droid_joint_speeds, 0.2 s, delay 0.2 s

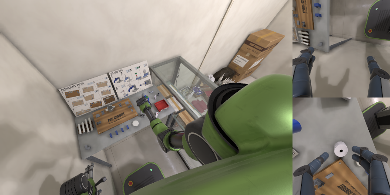R joints 2 11 71 -15 -54 -147, 560 -250 53, -12 9 -99, -87 47 15, 58, tips 0 -41 146, 12 34 146, -12 34 147. L joints 0 -41 138 0 -112 0, 243 220 194, 43 0 -90, -90 0 -43, 126, tips 0 75 145, 12 -74 147, -12 -74 147. Torso joints 836. Camera 97 -36 983, 52 -29 -80, -48 -88 0

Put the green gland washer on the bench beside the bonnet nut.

[0.00, 0.00, 0.01, 0.00, 0.00, 0.00, 0.58, 0.000, 0.000, 0.000, 0.000, 0.000, 0.000, 0.000, 0.000, 0.000, 0.00, 0.00, 0.00, 0.00, 0.00, 0.00, 0.00, 0.000, 0.000, 0.000, 0.000, 0.000, 0.000, 0.000, 0.000, 0.000, 0.000]
